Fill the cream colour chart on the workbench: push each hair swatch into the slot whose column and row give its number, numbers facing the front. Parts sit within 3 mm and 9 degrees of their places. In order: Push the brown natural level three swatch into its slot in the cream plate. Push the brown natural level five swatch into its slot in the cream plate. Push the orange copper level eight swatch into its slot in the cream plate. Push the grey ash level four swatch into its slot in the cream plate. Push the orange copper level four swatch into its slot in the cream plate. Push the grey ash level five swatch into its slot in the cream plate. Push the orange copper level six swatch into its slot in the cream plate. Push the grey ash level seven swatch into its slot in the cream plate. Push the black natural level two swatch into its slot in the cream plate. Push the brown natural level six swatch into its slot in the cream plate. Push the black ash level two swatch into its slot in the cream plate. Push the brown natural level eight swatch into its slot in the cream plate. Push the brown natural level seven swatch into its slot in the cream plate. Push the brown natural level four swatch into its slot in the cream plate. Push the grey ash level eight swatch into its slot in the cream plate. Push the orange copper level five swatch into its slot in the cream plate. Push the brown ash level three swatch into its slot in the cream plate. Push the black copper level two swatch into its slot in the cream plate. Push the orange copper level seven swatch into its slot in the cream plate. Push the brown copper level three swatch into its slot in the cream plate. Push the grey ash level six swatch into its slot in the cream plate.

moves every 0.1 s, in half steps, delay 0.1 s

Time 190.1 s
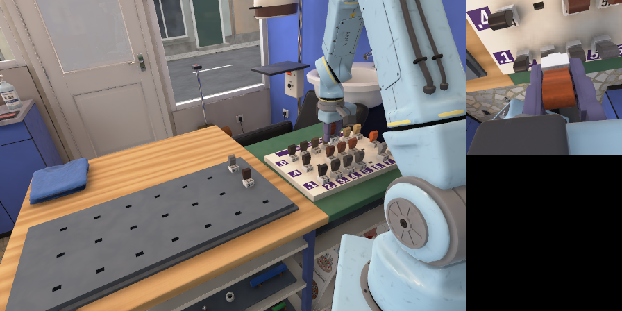C528 R565592434500600500591500542025e557482380

R603512568
R601514566501502498500
R594516563
R572512548
R550508534
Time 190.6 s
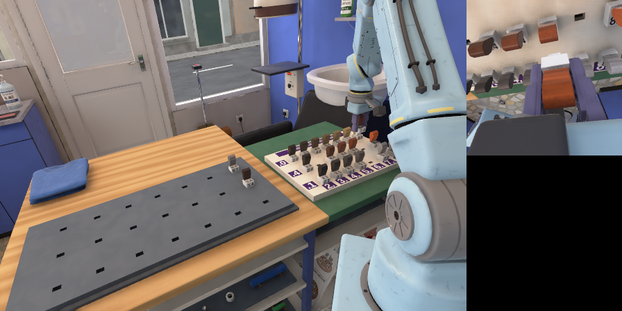C528 R592595452500600499591500541025e570494393

R524504518
R506502505
hold
hold
R497528500
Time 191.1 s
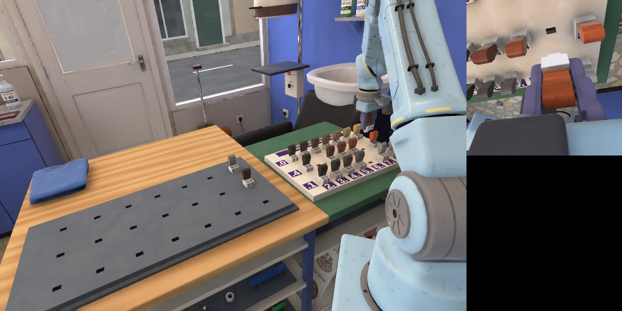C528 R596596455500600500591500541025e572496395

R497556500500502503500
R499570502
R502562501500500500500
R500546500
R500532500
